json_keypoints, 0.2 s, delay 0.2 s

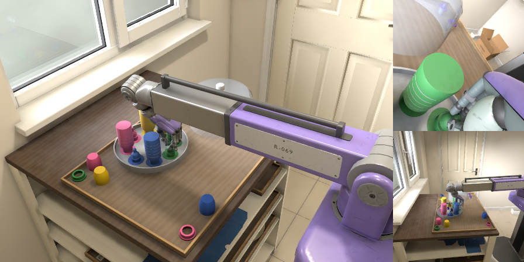R 685 -59 71, 7 8 -99, -87 -48 -10, 3, tips 16 39 122, 21 59 122, 4 56 123, -13 52 119, -28 75 108. Base. Camera 37 669 856, 47 -64 -61, -82 -57 -3
{"arm": {"points": [675.9, -68.9, 190.3, 694.8, -53.5, 72.2, 674.7, -64.6, 69.8], "thumb": [15.5, 39.3, 121.7], "index": [20.8, 58.6, 121.7], "middle": [4.0, 56.3, 123.0], "ring": [-12.5, 52.4, 119.2], "little": [-27.7, 74.9, 107.6]}, "base": [0.0, 0.0, 0.000]}

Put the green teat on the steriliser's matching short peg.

{"arm": {"points": [675.8, -68.1, 188.2, 695.6, -52.2, 70.2, 673.5, -64.4, 67.6], "thumb": [15.5, 38.3, 121.8], "index": [20.8, 59.7, 121.8], "middle": [3.9, 57.3, 123.0], "ring": [-12.6, 53.0, 119.0], "little": [-27.7, 76.4, 107.6]}}
